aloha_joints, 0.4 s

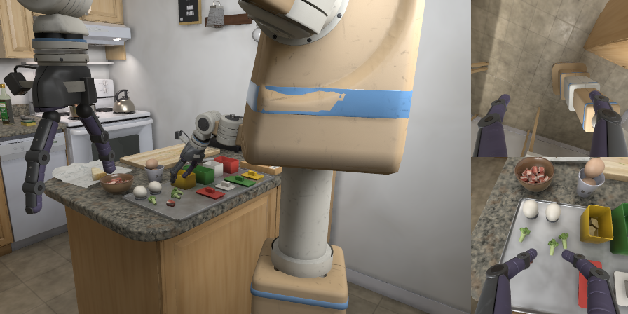R joints -2 6 1 105 15 -71 93, 426 -370 1000, 52 -18 -84, -32 -95 1, 40, tips 0 -29 146, 0 28 147. L joints 114 48 -102 133 -84 16 -95, 294 286 1221, 0 0 -100, 0 -100 0, 126, tips 0 75 146, 0 -74 147. Torso joints 742. Base. Camera -10 661 1376, 22 -94 -27, -97 -23 1
[1.989, 0.831, -1.773, 2.322, -1.460, 0.279, -1.663, 1.00, 0.000, 0.075, 0.146, 0.000, -0.074, 0.147, -0.041, 0.096, 0.023, 1.832, 0.259, -1.232, 1.630, 0.32, 0.000, -0.029, 0.146, 0.000, 0.028, 0.147, 0.742, 0.000, 0.000, 0.000]

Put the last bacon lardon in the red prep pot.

[1.990, 0.832, -1.772, 2.323, -1.460, 0.279, -1.662, 1.00, 0.000, 0.075, 0.146, 0.000, -0.074, 0.147, -0.022, 0.108, -0.160, 1.764, 0.350, -1.175, 1.661, 0.32, 0.000, -0.029, 0.146, 0.000, 0.028, 0.147, 0.742, 0.000, 0.000, 0.000]
